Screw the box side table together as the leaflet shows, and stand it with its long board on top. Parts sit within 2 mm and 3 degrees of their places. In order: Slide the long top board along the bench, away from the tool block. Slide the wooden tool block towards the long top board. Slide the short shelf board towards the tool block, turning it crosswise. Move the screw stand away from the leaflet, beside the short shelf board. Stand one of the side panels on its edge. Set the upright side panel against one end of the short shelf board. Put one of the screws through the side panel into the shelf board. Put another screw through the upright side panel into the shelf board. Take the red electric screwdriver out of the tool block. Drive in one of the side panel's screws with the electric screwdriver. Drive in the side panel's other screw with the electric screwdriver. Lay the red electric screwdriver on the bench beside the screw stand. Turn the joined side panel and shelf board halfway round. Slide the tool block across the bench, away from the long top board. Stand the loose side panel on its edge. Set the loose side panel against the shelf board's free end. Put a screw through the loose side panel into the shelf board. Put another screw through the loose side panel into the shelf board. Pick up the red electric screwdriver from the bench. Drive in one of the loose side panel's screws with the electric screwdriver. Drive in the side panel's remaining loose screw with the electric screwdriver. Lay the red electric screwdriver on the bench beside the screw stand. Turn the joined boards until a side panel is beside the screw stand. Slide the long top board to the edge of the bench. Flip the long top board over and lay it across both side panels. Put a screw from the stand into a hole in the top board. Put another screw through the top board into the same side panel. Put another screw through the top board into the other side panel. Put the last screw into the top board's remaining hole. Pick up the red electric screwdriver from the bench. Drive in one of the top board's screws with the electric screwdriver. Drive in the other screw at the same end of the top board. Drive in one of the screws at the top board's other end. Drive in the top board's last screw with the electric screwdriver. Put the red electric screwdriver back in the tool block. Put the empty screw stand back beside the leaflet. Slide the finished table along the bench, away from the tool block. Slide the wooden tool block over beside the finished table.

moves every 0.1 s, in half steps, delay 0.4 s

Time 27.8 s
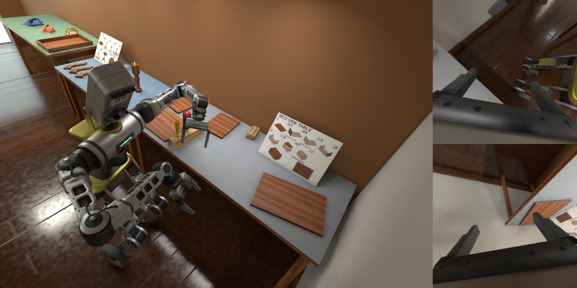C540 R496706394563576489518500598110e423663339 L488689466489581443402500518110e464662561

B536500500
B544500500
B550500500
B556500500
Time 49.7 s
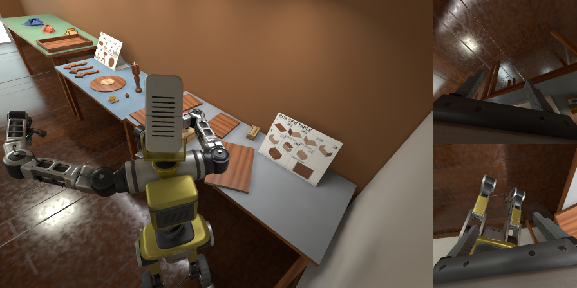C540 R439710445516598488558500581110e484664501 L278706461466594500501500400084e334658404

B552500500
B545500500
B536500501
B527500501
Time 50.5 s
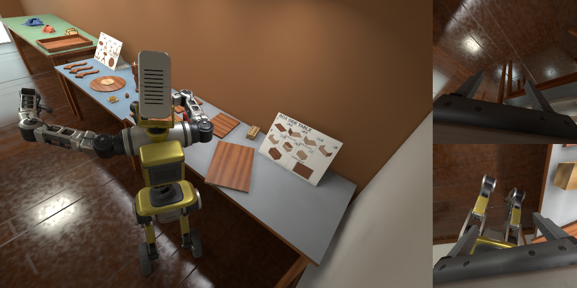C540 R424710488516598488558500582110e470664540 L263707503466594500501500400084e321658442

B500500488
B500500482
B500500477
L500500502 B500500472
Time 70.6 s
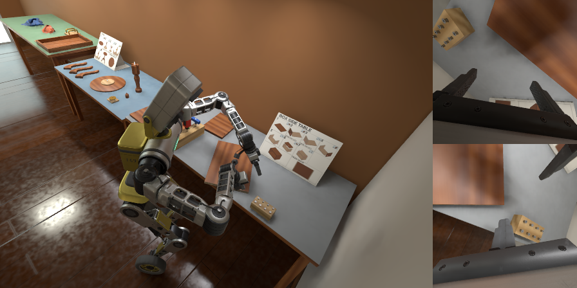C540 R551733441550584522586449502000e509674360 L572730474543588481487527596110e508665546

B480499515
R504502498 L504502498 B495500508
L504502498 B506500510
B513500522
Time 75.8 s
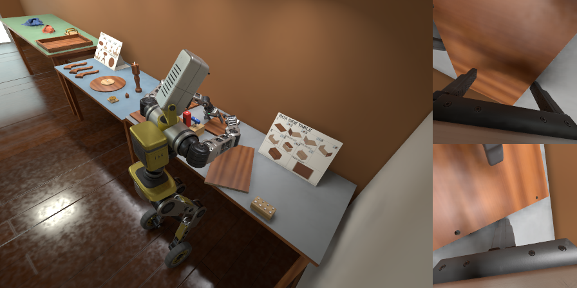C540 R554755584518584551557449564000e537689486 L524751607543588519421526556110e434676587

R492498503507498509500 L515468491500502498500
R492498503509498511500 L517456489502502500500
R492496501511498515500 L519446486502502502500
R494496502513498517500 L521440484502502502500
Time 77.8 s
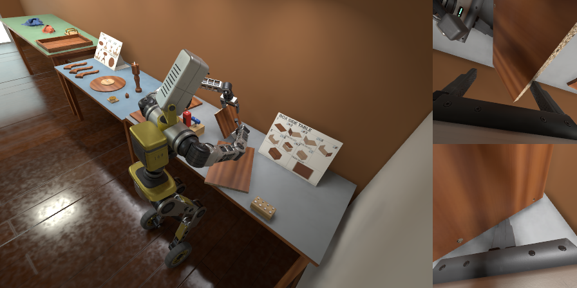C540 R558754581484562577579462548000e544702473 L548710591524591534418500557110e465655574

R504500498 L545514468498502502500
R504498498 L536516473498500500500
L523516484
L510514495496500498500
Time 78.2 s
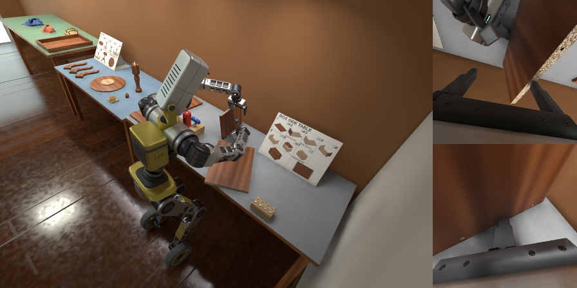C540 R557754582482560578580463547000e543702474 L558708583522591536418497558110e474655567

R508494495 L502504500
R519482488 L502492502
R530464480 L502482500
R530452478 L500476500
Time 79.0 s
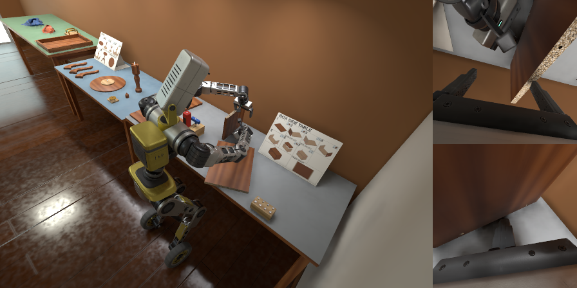C540 R562748579481559578580463547000e549700468 L566706577520591536419495558110e482656558

hold
hold
hold
hold
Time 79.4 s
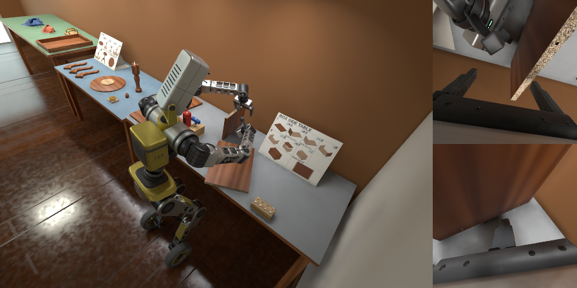C540 R563745577481559578580463547000e550699467 L566704577521591535419496558110e482655558

R532480479 L478506522490500503472
R564460455 L456512545479500508460
R579450444 L450518552477498508460
R570456450 L459524541481498507473
R545474470 L474538524490500505500
R517490489 L491550509496500502491
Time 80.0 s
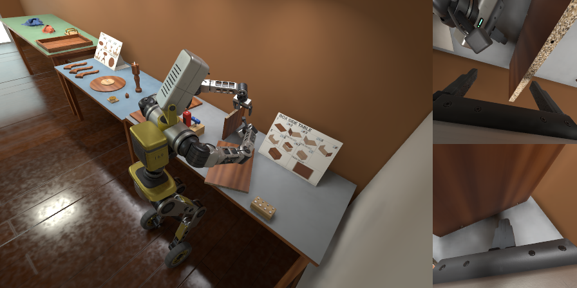C540 R570741573481559578580463547000e554698463 L561705582518594529419498558077e480656561

L500556502
L500548500
L500530498
L500510500
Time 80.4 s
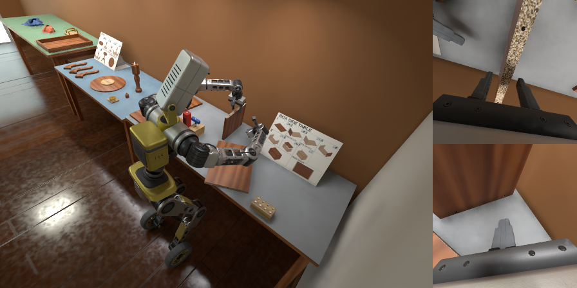C540 R580735566481559578580463547000e558695459 L556713588515597520419500558041e476660566

hold
L500500500500500502490
hold
L500500500500500500500
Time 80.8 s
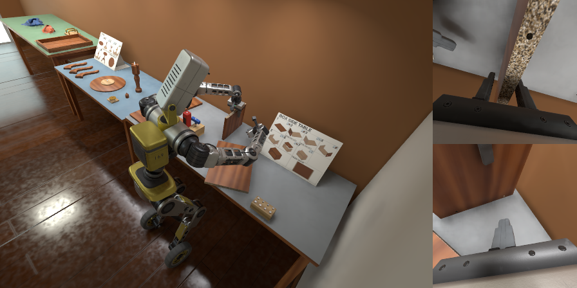C540 R580735565481559578580463547000e558695459 L556720588515597520418500558041e476664566

hold
L500498502500500500469
L500500500
hold
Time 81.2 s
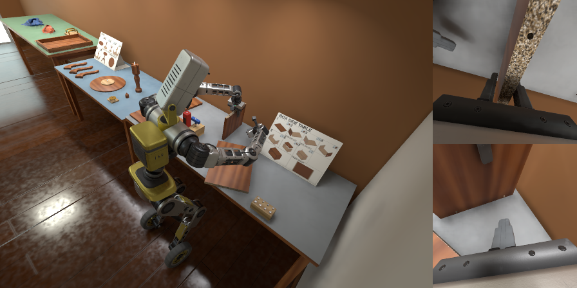C540 R580735566481559578580463547000e558695459 L556720587514597520418500558031e477664566

hold
hold
hold
hold
hold
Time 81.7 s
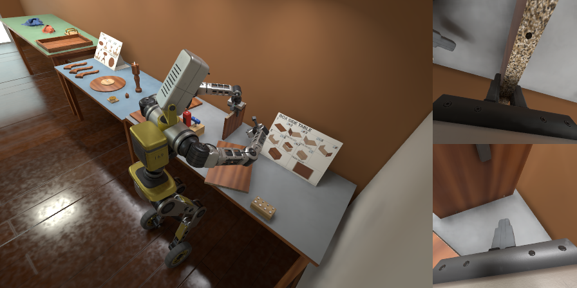C540 R580735566481559578580463547000e558695459 L556720588514597520419500558018e476664566

R509496459484518505510 L500474500
R517492415467536511512 L500450498500498500500
R521488391461544513500 L495434484500490498500
R517490389459546515505 L489434465498482498500
R517490389457546515500 L479442456498472498500
R519488387457546515505 L476450448498466498500e481462507
R519488387457546515500 L474460446498464498500e488464503
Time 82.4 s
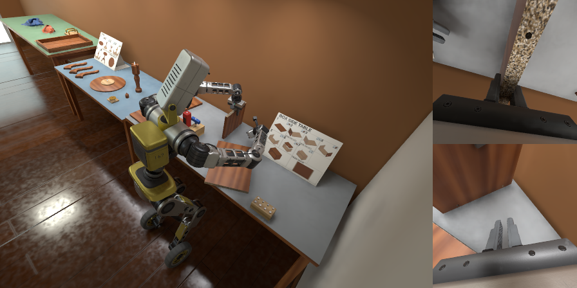C540 R582734554490570571589474538012e565688445 L556714587514597520418500557018e476660566

R517488387457546515500 L474466446496464498500e486470503
R515486387457546513500 L472470446496464498500e486474503
R513484385457546513500 L470474447498464498500
R513484385457546515500 L470478449498464498500
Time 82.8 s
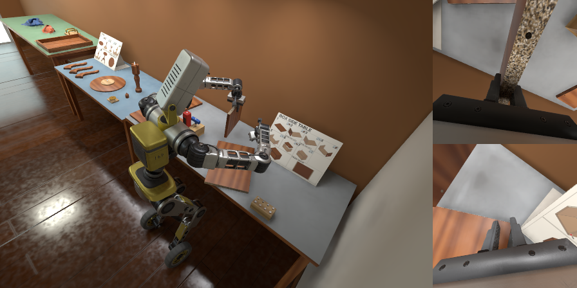C540 R586732530502588547599492510022e568678433 L551703578511597522407502537018e473652567

R511484391459544515500 L472480452498464498500
R508488428471528510500 L472484452498464498500
R502494470 L472486452498464498500
R498498496496502502500 L472490454498464500500
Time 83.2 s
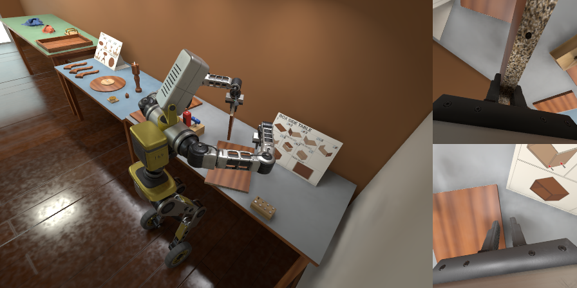C540 R589729506504598517597500478022e569672426 L545698566506597523401504511018e471647568

L472492454500464500500
L472494454500464500500
R500500500 L474496456500464498500
L475498458500464498500
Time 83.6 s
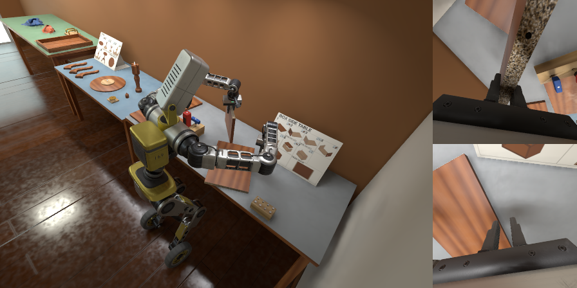C540 R590727494500600500592500462022e569670425 L539695556501597522401505484018e470644567

L475500458500464500500
L477500458498464500500
L479502458500464500500
L481504458500464500500
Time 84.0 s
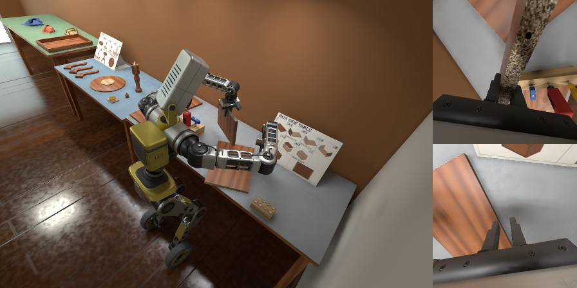C540 R590727494500600500592500461022e569670425 L533695547496597522409506458018e470642566

L481504460500464500500
L485504463500464500500
L487506463500464500500
L489506463498464500500e509494487
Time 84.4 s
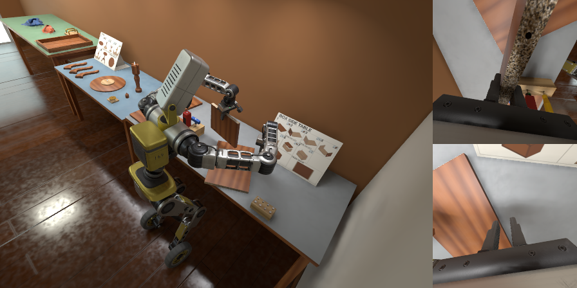C540 R590727494500600500592500461022e569670425 L528696538490597520424506435018e472642564

L491506463498464502500e511494485
L495504465500464502500
L499506466500466502500
L503508466498466502500
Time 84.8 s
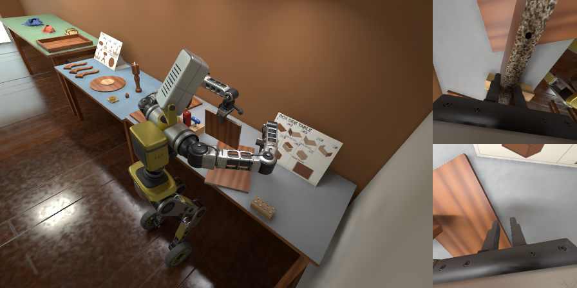C540 R590727494500600500592500461022e569670425 L525698530485598516444505417018e474641561

L507506466498464502500
L511504469498464502500
L515504469498464502500
L520502472496464502500
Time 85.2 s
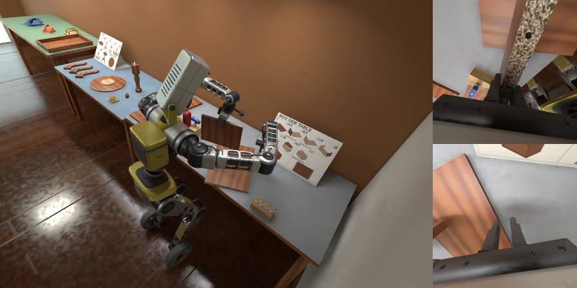C540 R590727494500600500592500461022e569670425 L524700522480597511468504405018e477642558

L524502474496466502500
L517500483498480500500
L507498493500494500500
hold
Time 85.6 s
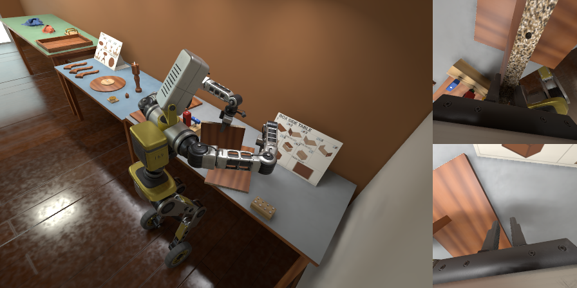C540 R590727494500600500592500461022e569670425 L527701515476597503495502400018e481643554

L500496500500500500500
L500496500 B499500500
B494500502
B483500507
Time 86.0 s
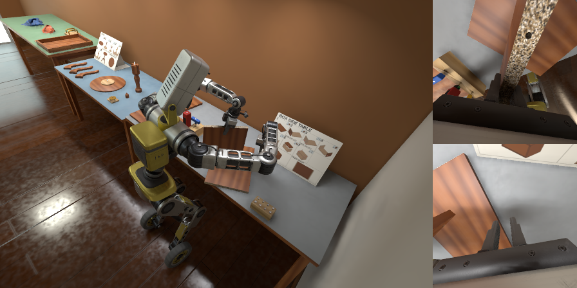C540 R590727494500600500592500461022e569670425 L530702512475597498508500400018e483644552

B470500513
B458499519
B448499523
L498496500 B441499526
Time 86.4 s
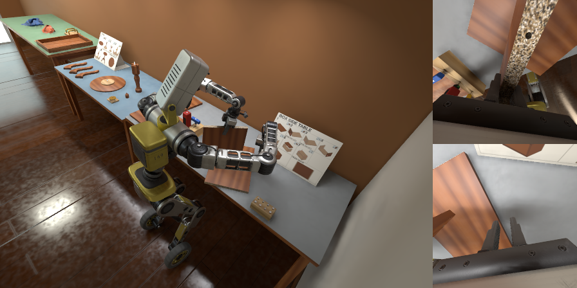C540 R588727493500600500592500462022e567670424 L527702511475597498509500400018e480644551

R498498500 B437498528
L498496500500498500500 B436498529
B437498528
B442499525
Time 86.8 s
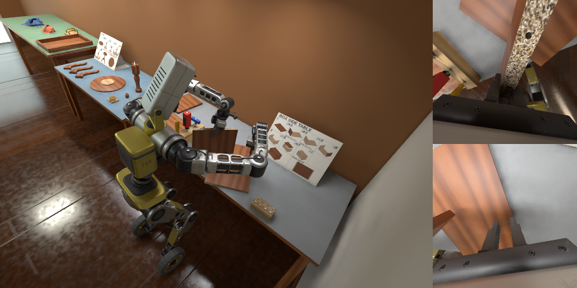C540 R570727488500600500595500468022e554670418 L508702502476597496515500401018e458644539

B450499522
B460499518
R502502500 B471499513
B484500507
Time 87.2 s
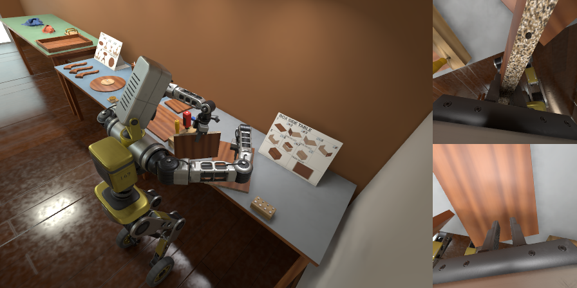C540 R547727480500600500597500476022e537670409 L484702489476597494524500403018e432644521

B497500500
L504498502 B507500488
B514500473
R502500498 L502496498500502500500 B521500458
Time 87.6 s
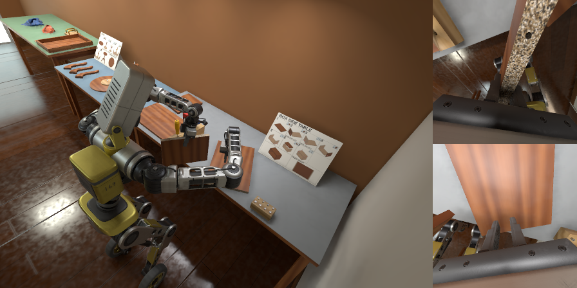C540 R536726475500600500598500480022e529670403 L473702481476597493528500404018e419644512

R502500496 B527499445
B532498436
L502498498 B534497430
B535497428
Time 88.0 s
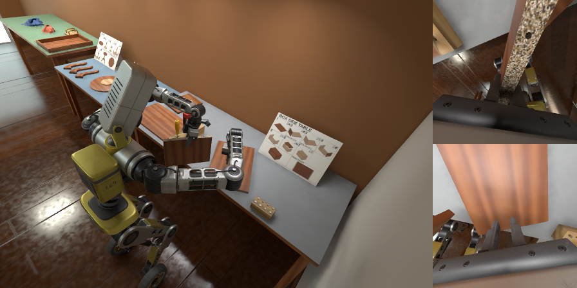C540 R543727469500600500596500473022e531670398 L481702480476597495521500402018e429644514

L500496498 B535498428
B534498432
B530498440
B524499450
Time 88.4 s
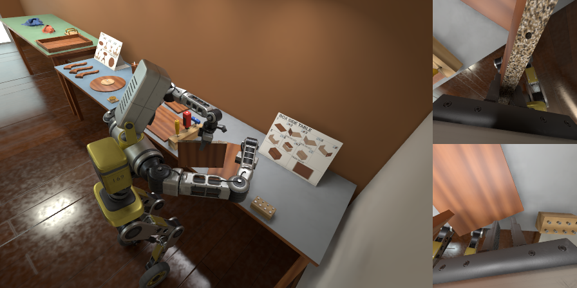C540 R559727453500600500590500457022e535670387 L500702475475597499503500400018e451644517

B518499463
L498496502 B511500478
R500498502
R498498504
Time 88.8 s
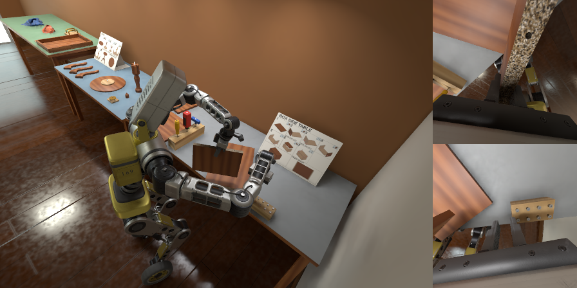C540 R574727430500600500579500439022e536670369 L520702464476597504482500402018e485644515

hold
R500500500 L500496500
hold
hold
